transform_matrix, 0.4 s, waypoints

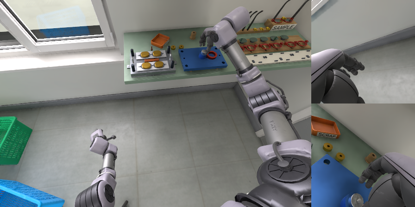R 525 -622 910, 1 0 -100, 86 -51 1, 50, tips 15 14 125, 23 79 125, 5 79 125, -11 40 66, -27 38 60. L 617 80 479, 0 0 -100, -100 0 0, 96, tips 15 12 123, 26 -105 124, 5 -106 125, -16 -106 122, -40 -102 103. Base. Camera 212 -41 1384, 38 -31 -87, -62 -78 0
right matrix: 0.506 0.863 0.012 0.525 0.863 -0.506 -0.001 -0.622 0.005 0.011 -1.000 0.910; gripper: 0.050; thumb: 0.015 0.014 0.125; index: 0.023 0.079 0.125; middle: 0.005 0.079 0.125; ring: -0.011 0.040 0.066; little: -0.027 0.038 0.060
left matrix: 0.000 -1.000 0.000 0.617 -1.000 0.000 -0.001 0.080 0.001 0.000 -1.000 0.479; gripper: 0.096; thumb: 0.015 0.012 0.123; index: 0.026 -0.105 0.124; middle: 0.005 -0.106 0.125; ring: -0.016 -0.106 0.122; little: -0.040 -0.102 0.103
base: 0.000 0.000 0.000

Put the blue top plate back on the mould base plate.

right matrix: 0.529 0.849 0.006 0.522 0.849 -0.529 -0.009 -0.624 -0.004 0.010 -1.000 0.869; thumb: 0.015 0.015 0.125; index: 0.023 0.080 0.125; middle: 0.005 0.080 0.125
